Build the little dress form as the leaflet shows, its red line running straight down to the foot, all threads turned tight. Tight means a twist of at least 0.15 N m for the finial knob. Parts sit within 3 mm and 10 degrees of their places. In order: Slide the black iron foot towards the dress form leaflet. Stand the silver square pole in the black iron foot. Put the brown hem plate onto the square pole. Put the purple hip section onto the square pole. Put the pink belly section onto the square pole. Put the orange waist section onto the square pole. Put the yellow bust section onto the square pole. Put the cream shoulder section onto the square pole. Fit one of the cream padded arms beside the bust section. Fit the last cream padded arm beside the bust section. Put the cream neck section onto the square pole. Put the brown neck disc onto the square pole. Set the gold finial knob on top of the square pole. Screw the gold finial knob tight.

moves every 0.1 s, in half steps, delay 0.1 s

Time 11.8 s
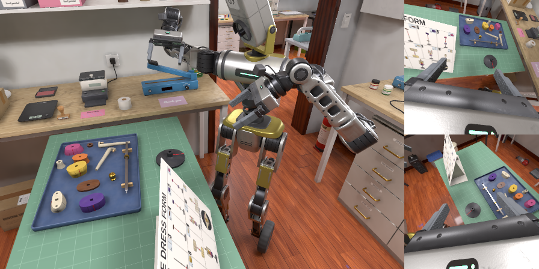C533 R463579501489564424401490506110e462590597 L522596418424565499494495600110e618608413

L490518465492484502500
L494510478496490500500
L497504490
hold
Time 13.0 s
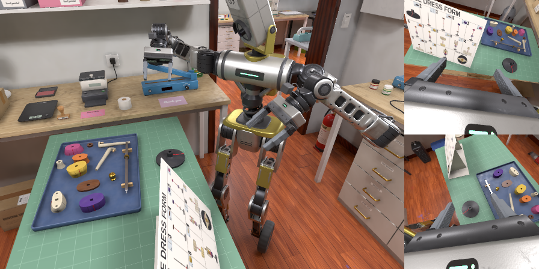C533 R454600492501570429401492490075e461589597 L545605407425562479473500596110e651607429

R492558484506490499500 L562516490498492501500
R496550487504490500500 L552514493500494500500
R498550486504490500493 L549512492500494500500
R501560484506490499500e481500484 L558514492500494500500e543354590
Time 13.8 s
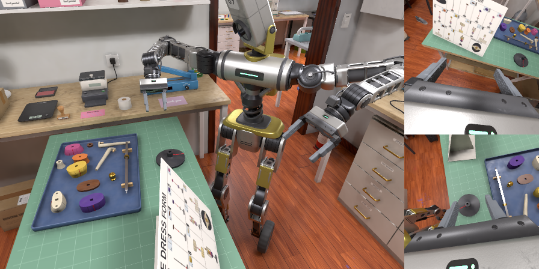C533 R454629484515577438404496472061e452587589 L574612402427561469461500592110e672569464

R525604483509484500500 L554514492498494501500
R529600486508484498495 L533510495500496500500
R531588490508488498500 L514506498
R528572493506490499500 L504502498
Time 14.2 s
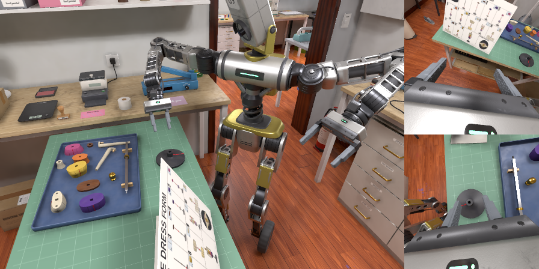C533 R459651481523581445408499460050e444588579 L584614400428560465457500590110e673569471

R520550495504492500500
R512530497
R506512499
hold
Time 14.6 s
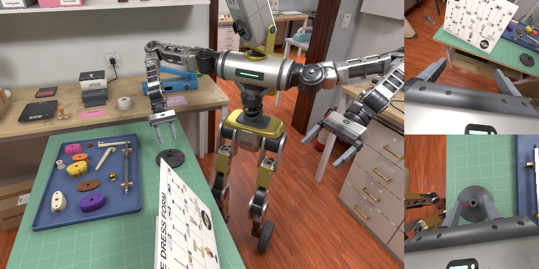C533 R463661480525582449410500456050e441590575 L584615400428560465457500590110e673569470

R500500500
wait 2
R500502500
R501522497
R501542493
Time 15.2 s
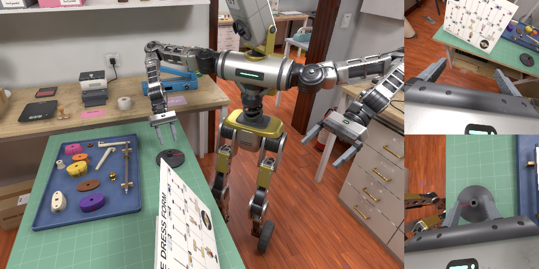C533 R464662480525582448410500456050e441590574 L584615400428560465457500590110e673569470

R502554490
R505554491
R504544494
R502530495500500500500
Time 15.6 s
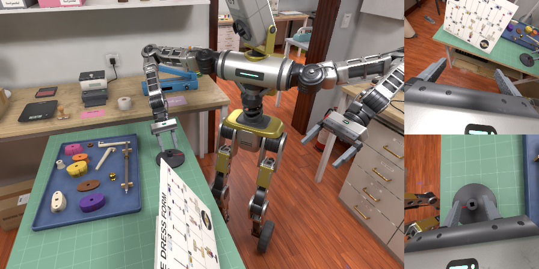C533 R464673478525582449410500456050e438594568 L584615400428560465457500590110e673569470

R501516497
hold
R500500500
R500500500500500500471
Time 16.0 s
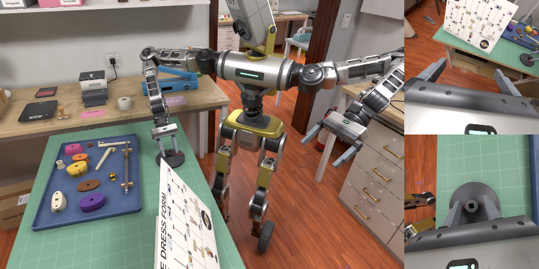C533 R464676477525582448410500456050e437595566 L584615400428560465457500590110e673569470

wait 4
R499500498500500500492
hold
hold
R499498485500508500500
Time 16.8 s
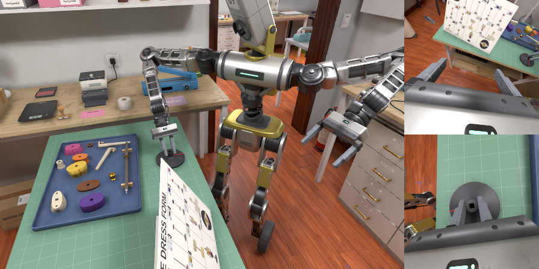C533 R465676477525582449410500456028e437595566 L584615400428560465457500590110e673569470

R501500471500516500500
R504500452499524498500
R502498439497528499500
R501496433496530500500
